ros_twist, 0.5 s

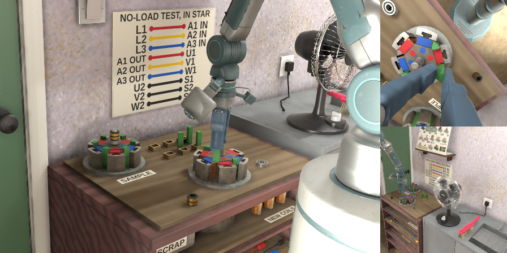R 462 -86 127, 0 3 -100, -35 94 2, 14. Camera -204 929 604, 56 -75 -34, -79 -61 6

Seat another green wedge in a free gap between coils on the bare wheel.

twist: {linear: {x: -0.001, y: 0.000, z: -0.066}, angular: {x: 0.00, y: 0.00, z: 0.00}}
gripper: {position: 0.000}
